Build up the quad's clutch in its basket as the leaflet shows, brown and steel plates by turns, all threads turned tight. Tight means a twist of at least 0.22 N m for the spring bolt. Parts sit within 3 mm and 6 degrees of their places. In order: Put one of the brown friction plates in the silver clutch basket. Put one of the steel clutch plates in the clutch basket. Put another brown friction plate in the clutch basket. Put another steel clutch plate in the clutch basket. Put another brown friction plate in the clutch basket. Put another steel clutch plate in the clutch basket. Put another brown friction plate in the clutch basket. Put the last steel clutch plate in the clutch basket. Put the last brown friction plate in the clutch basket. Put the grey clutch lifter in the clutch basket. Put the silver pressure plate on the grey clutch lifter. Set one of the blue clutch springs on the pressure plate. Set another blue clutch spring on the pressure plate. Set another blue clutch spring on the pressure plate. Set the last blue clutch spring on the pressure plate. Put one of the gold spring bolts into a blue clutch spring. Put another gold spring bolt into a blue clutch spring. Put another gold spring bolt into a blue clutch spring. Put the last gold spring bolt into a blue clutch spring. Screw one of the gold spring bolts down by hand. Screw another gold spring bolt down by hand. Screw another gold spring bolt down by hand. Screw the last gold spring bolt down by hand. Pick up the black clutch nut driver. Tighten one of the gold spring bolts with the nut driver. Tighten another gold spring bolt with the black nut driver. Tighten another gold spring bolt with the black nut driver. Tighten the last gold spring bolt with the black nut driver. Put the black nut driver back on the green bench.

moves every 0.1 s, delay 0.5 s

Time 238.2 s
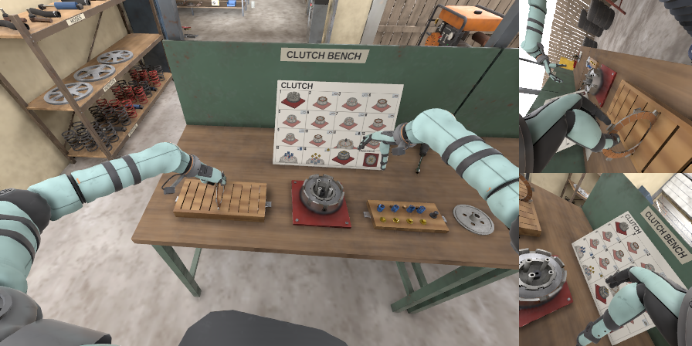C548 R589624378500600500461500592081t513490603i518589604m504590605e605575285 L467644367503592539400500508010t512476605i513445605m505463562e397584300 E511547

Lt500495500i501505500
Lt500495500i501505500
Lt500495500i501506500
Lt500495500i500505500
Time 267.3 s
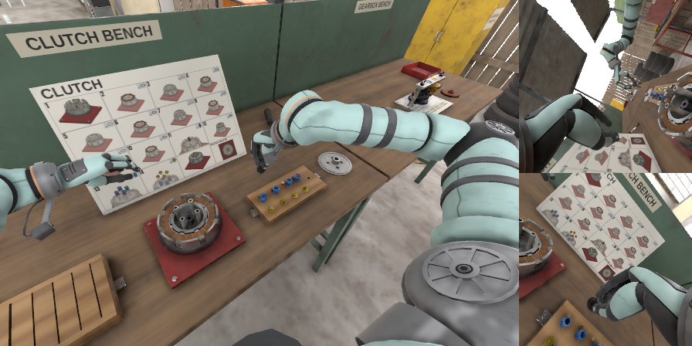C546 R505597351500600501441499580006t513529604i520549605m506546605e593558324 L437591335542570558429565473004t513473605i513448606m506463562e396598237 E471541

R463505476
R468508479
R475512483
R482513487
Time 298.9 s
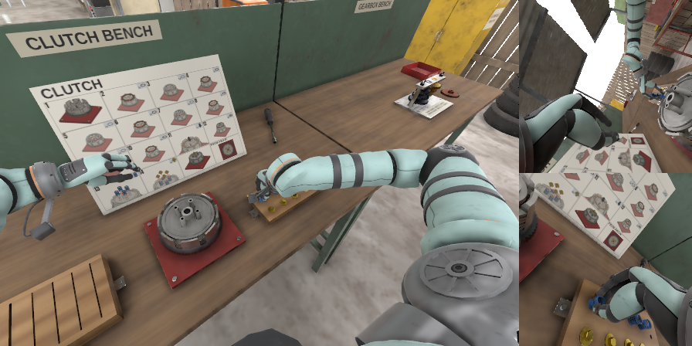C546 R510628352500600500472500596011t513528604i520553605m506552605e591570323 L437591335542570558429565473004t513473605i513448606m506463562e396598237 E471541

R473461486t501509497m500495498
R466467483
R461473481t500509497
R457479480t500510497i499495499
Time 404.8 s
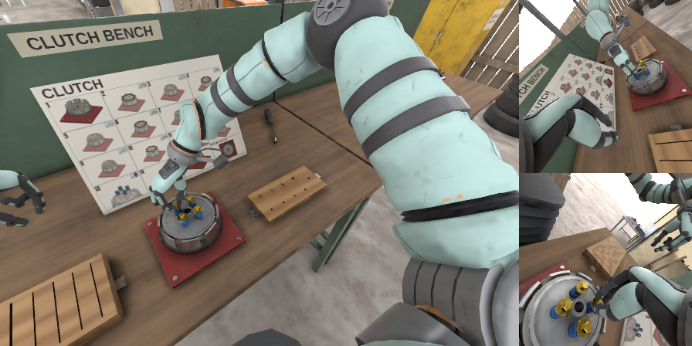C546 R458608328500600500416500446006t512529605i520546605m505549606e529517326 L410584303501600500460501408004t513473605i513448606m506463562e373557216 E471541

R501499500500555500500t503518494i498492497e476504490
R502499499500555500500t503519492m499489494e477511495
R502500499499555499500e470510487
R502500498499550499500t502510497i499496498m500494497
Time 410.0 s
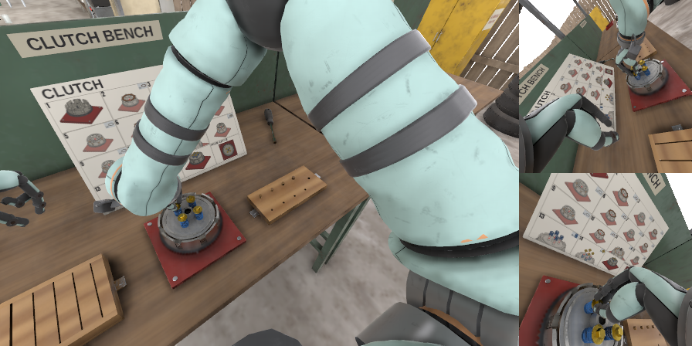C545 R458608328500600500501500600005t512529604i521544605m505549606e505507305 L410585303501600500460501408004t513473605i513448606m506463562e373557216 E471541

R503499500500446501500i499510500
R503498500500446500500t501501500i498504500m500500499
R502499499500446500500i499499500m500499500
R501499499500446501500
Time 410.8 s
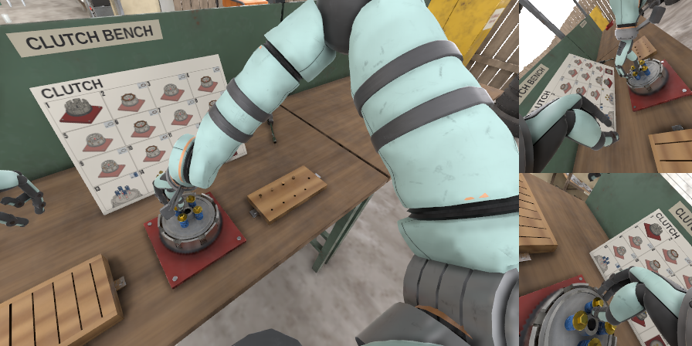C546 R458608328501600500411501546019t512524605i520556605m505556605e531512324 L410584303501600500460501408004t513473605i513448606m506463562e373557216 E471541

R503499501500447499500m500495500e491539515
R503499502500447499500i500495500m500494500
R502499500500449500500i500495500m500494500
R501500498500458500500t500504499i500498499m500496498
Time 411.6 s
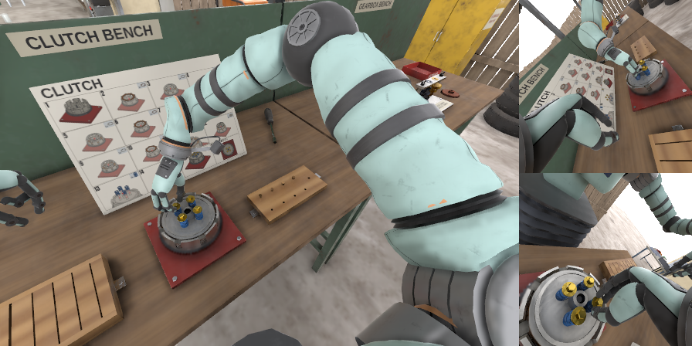C546 R458608328500600500463500407014t513524604i520550605m505551606e520524325 L410584303501600500460500408004t513473605i513448606m506463562e373557216 E471541

R503500501500551500500t501509498i499495499m499493497
R503500500500555500500t502510497i499495498m499492497
R503500500500556500500t502511496i499494497m499492496
R503500499499556500500
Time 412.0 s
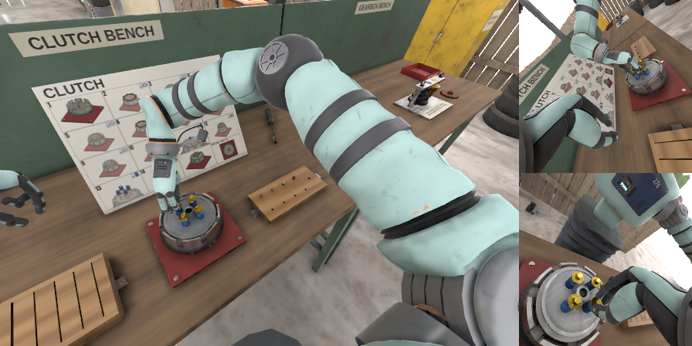C545 R458608328500600499497499400007t513528603i520547605m505549605e515531325 L411585303501600501460501408004t513473605i513448606m506463562e374557217 E471541

R503500498499556500500t502513496i498493498m500491496
R502499498499556500500t503514495i498493498m500491496
R502499498499556499500
R502499497499556499500e467479471
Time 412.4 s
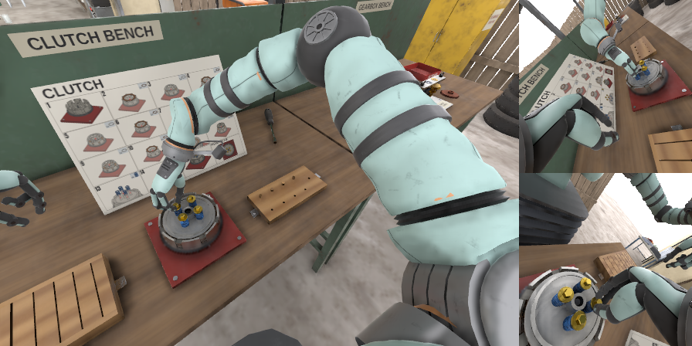C545 R458608328500600501433500425006t512529604i520547605m505549606e528522328 L411584303501600500460501408004t513473605i513448606m506463562e373557217 E471541

R502499497500555500500e466487472
R502499498500555499500e469495478
R502499498500556499500e473505487
R502499498500556499500e476513494
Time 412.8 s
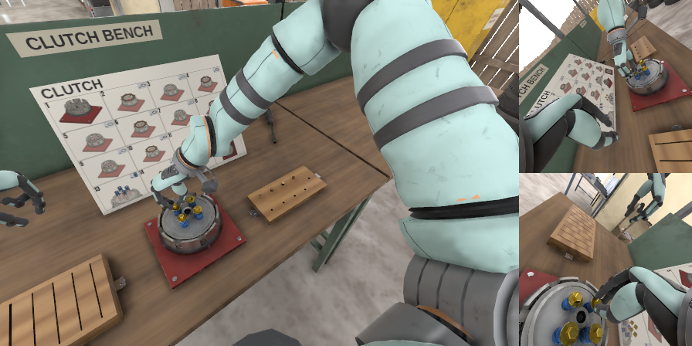C546 R457608328499600500400499500005t511529603i520546605m505548605e530510322 L410584303501600500460500408004t513473605i513448606m506463562e373557216 E471541

R502500497500553499500e474513490
R501500497499543499500t504509497i499498499m500496497
R500500497499530500500t503500500i500504500m500502499
R501499497500516500500t503496501i500508500m500505499
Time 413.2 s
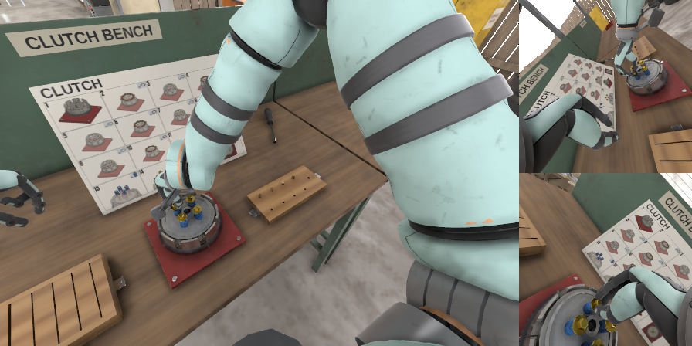C546 R457608328499600500432499574005t510529603i520546605m505548606e517503311 L410584303501600500460500408004t513473605i513448606m506463562e373557216 E471541

R501499498t504495501i500508500m500504499
Rt502495501m500503499
Rt501498500i500502500m500502500
Rt500499500m500500501
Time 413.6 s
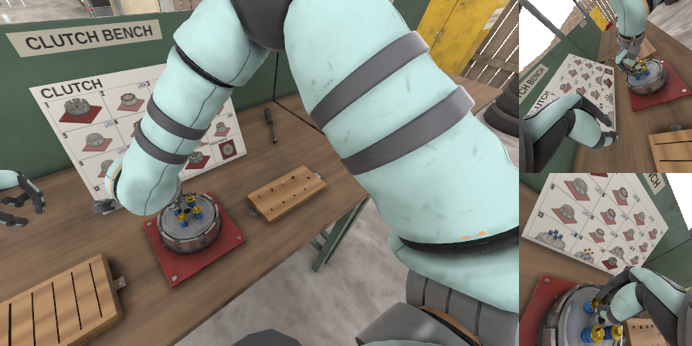C546 R458608328500600500501500600006t510529603i520546605m505549606e506507307 L410584303501600500460500408004t513473605i513448606m506463562e373557216 E471541

hold
R503499500m500499500
R503499500
hold
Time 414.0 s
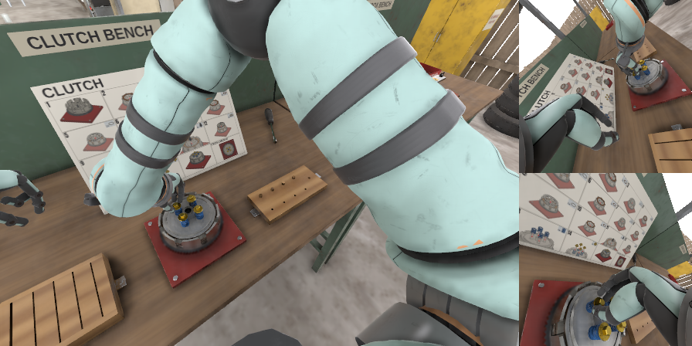C546 R458608328500600500515500599016t513525604i520554605m505554605e504508305 L411584303501600500460501408004t513473605i513448606m506463562e374557216 E471541

R502498500
hold
hold
R502499500500491500500
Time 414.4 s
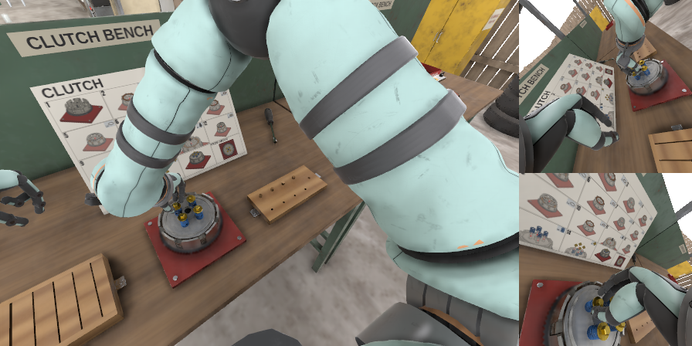C546 R458608328500600500515500599018t513524604i520555605m505554606e504508305 L411584303501600500460501408004t513473605i513448606m506463562e373557216 E471541

R501499500500479500500
R501499500500465501500
R502499499500453500500e543508539
R502498499500447500500
R502499501499446501500
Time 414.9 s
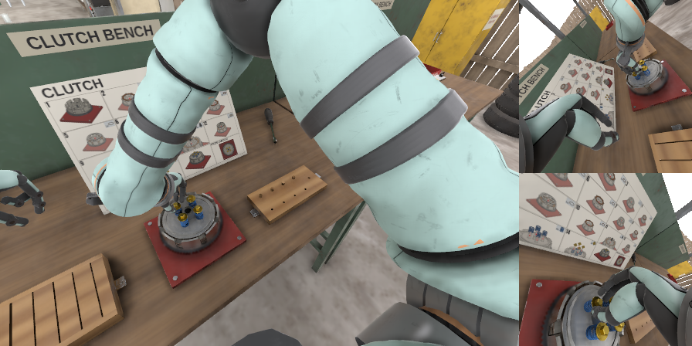C546 R459608328500600500513500599017t513524604i520555605m505554605e504508305 L411584303501600500460501408004t513473605i513448606m506463562e374557216 E471541

R502499500499445501500
R501498499500445501500e525501509
R500499499500445501500
R500498499500446501500e478486484
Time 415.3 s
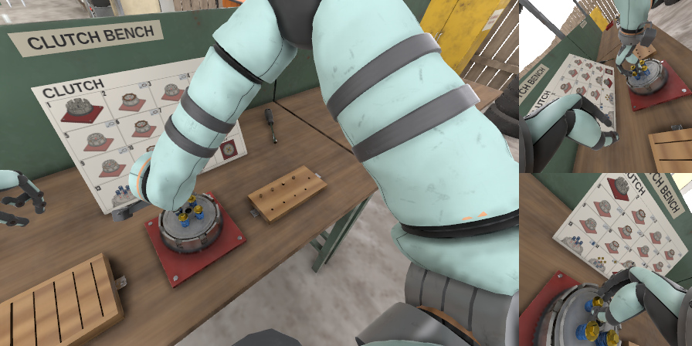C545 R458608328501600500456500590017t513524604i520555605m505554605e516509315 L411584303501600501460501408004t513473605i513448606m506463562e374557217 E471541

R500497499499446501500e472496487
R501498499499446500500i500501500m500499500e481514501
R502499500500446500500t500504500i500497500m500495500e492529514
R503499501500446499500e496538518
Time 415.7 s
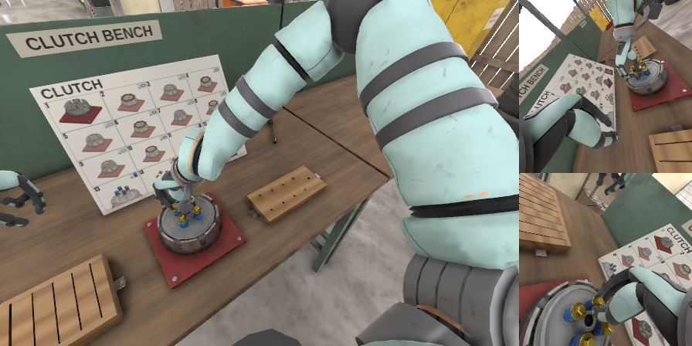C546 R458608328501600500404500527017t513524604i520555605m505554605e532512324 L410584303501600500460501408004t513473605i513448606m506463562e373557216 E471541

R503499501500446499500m500495500e489543515
R503500501500447499500t500504500i500496500
R502499500500454500500m500499499
R502500498500464500500t500503501i500496501
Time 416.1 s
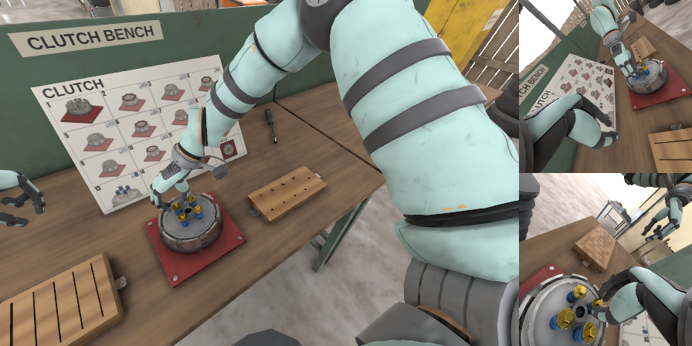C545 R458608328499600500416499446017t513524604i520555605m505553605e525511321 L411584303501600500460501408004t513473605i513448606m506463562e374557217 E471541

R503500499500487500500t500503500i500496500
R503500499500513500500t500499500i500495500
R503500500501534500500i500494500
R502500500500548500500t501506498i500497499m500497499
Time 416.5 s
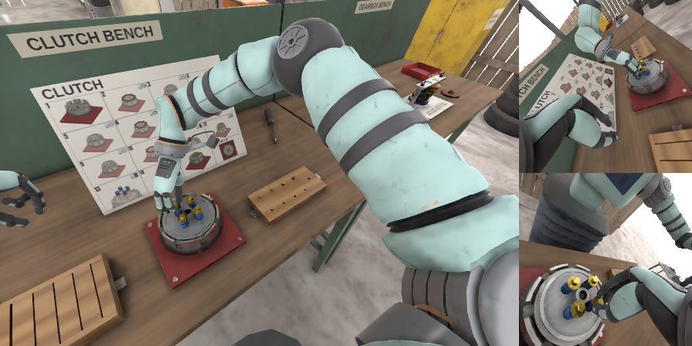C546 R458608328500600500481500402010t513529604i520551605m505552606e519527326 L411585303501600500460501408004t513473605i513448606m506463562e373557216 E471541

R501500500500554500500t501514496i499495497m500493497e531478505
R501500500500555500500t502520493i498493496m500490496
R501500500500556500500t502519492i497491495m499489495
R501499499499556500500i497491496
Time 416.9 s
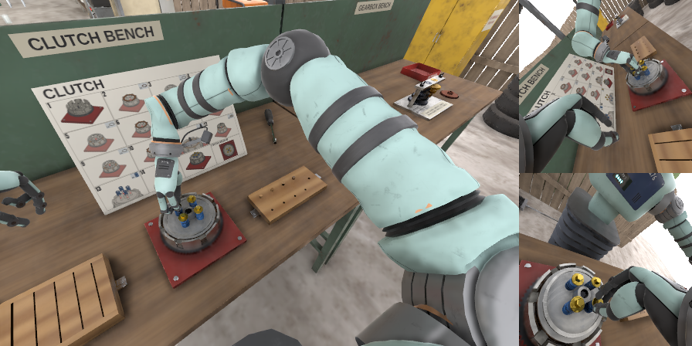C545 R459608328500600500486500401008t512529605i520547606m505552606e516530326 L411585303501600500460501408004t513473605i513448606m506463562e374557217 E471541

R500499499499556500500
R500499500500555500500
R501499500500555500500
R501499500500555500500e471485476
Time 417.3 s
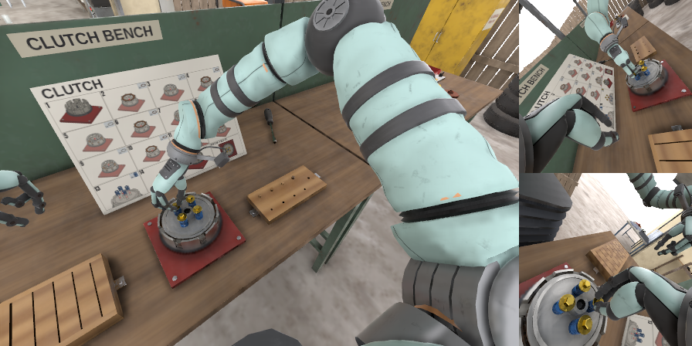C545 R458608328500600501419500441006t513532604i521547606m506553606e528520327 L410584303501600500460501408004t513473605i513448606m506463562e373557216 E471541

R501499501500554500500e472494481
R501499501500554499500e475504489
R502499501500555499500e476510493
R503500500500554499500t500518493i498492497m500493497
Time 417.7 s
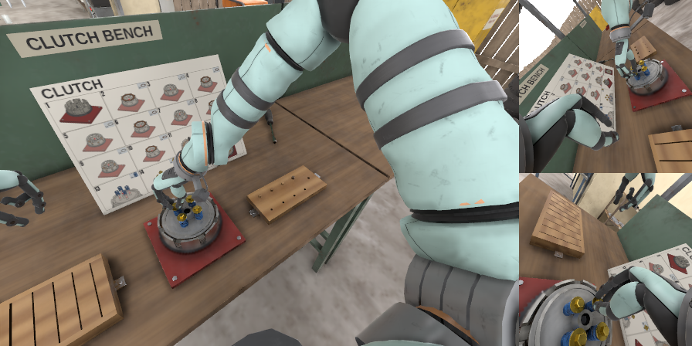C546 R458608328500600500402500521006t514531604i520548605m504551605e528508321 L410584303501600500460501408004t513473605i513448606m506463562e373557217 E471541

R502500500500547500500t500508498i499496499m500501501
R502500500500536500500t500499500i500499500m500506503
R503500500500513500500t500498500i500501500m500507503
R503500500500487500500t500498500i500502500m500506502
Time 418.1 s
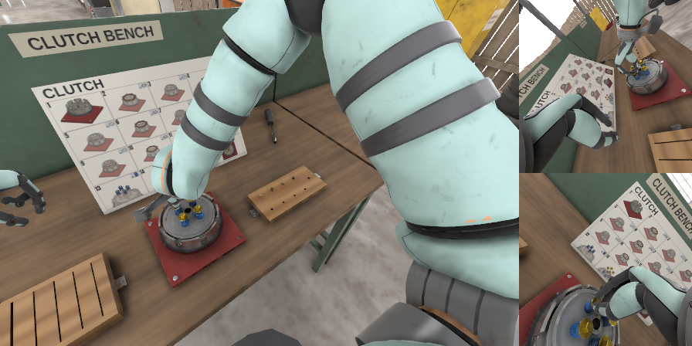C545 R458608329500600500450500587005t515530604i520547605m504550605e517505314 L410584304501600500460501408004t513473605i513448606m506463562e373557217 E471541

R503500500499466500500t500498500i500503500m500505501e525501523
R502500499499453500500t500497500i500504500m500506501e544511542
R501500499499447500500t499496500i500504500m500503500
R501499500499445501500i500503500m500500499
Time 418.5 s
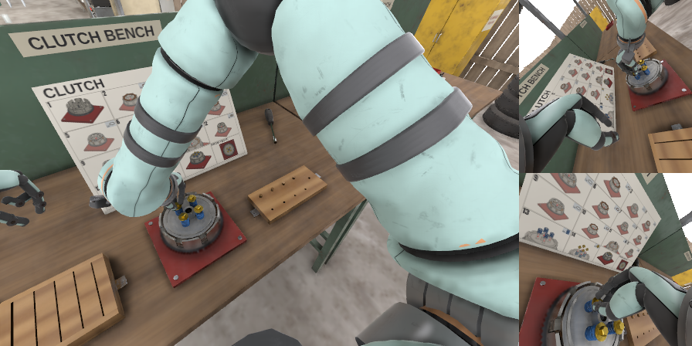C545 R459608328500600501509499600005t515530605i520548606m504548604e506507306 L411584304501600500460501408004t513473605i513448606m506463562e374557217 E471541

R501499499500445501500t500499500i500503500
R501499498500445501500i500501500m500499500e524503510
R501499498499444501500i500499500
R500497499499444501500
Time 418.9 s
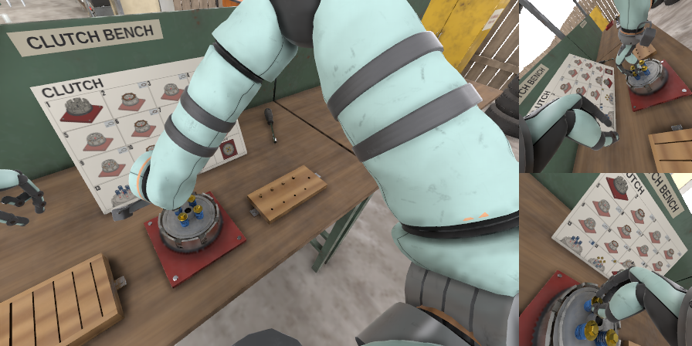C546 R459608328501600500456500590013t515527605i520551605m504554605e516508315 L411584303501600500460501408004t513473605i513448606m506463562e373557217 E471541

R500497499500444501500e475497489
R501497499500444501500t498501500i500498500m501500500e487515504
R503499499499445500500t498505500i500495500m501496500e493529514
R504500500500446499500i500495500e494539518
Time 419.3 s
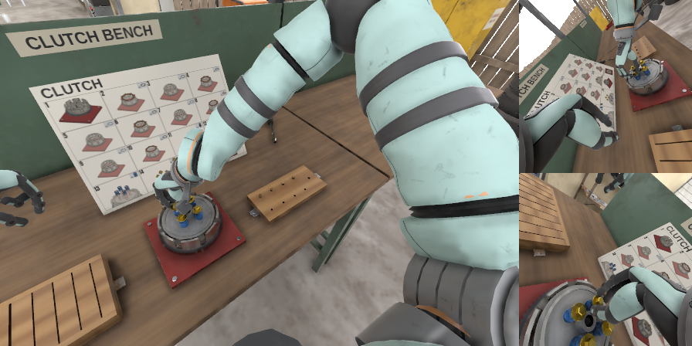C546 R458608328501600500404501528016t515525605i520554605m504553605e532512324 L410584303501600500460501408004t513473605i513448606m506463562e373557216 E471541

R504500501501446499500t499505500i500494500m500496500e486539512
R502499501500446500500t499499500i500494500e475536504
R501500500500453500500i500494500m500499499
R501500499500464499500t500506498i499497498m500495498
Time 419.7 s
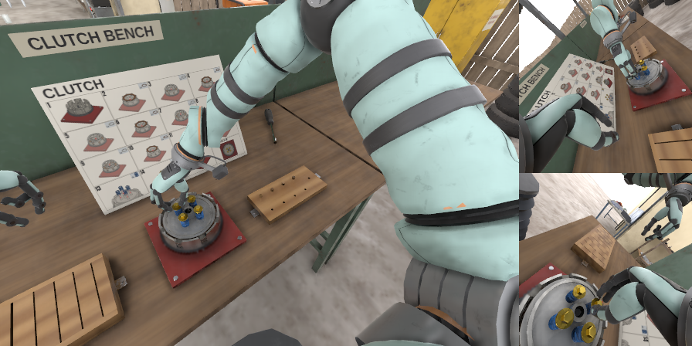C545 R458608328499600500416499446014t514525605i520552605m505553605e525511322 L411585303501600500460501408004t513473605i513448606m506463562e374557217 E471541

R502500500500487500500t501514496i498494497m500493497
R502500500500513500500t502521492i497492495m500490495
R502500500500534500500
R502500500500547501500
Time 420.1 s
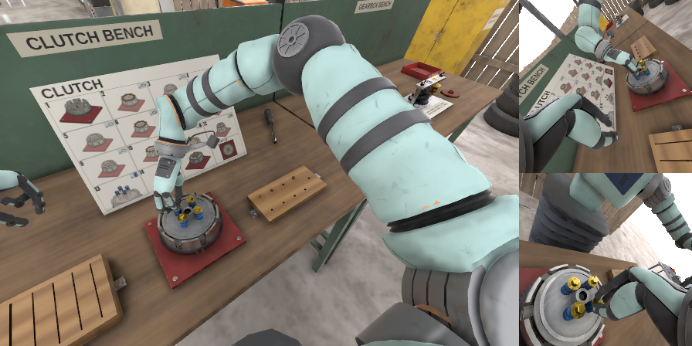C546 R458608328500600500481500402008t513528605i521547606m505552606e519526326 L411584303501600500460501408004t513473605i513448606m506463562e373557216 E471541

R502500500500553501500t503518493
R501500500500555500500
R501500500500556500500
R501500500500555500500
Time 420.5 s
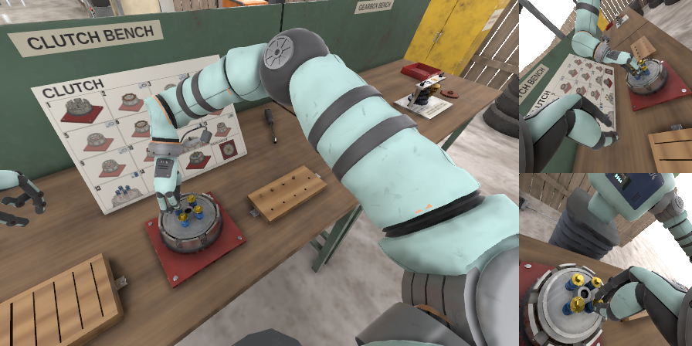C545 R459608328501600500486500401006t512531604i520546606m505552606e515529325 L411584303501600500460501408004t513473605i513448606m506463562e374557217 E471541

R501499500500555500500
R501499500500555500500
R502499500500555500500e476479477
R502499500500555500500
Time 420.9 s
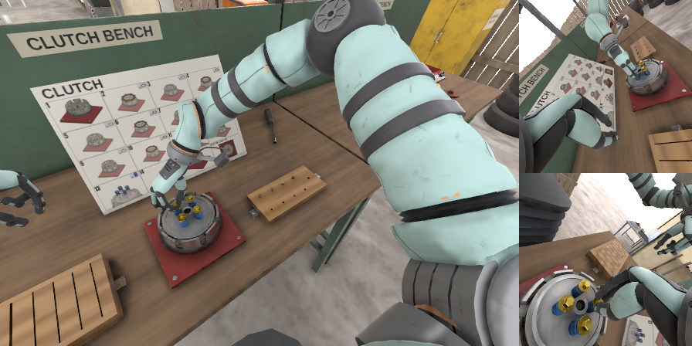C545 R458608328500600500419500441006t512531604i520547605m506552606e529520328 L410584303501600500460501408004t513473605i513448606m506463562e373557217 E471541

R501499500500555500500e469492478
R501499501500555500500e474503487
R502499501500554499500e478512495
R503500500499554499500t502517493i498492497m499492496e476514494
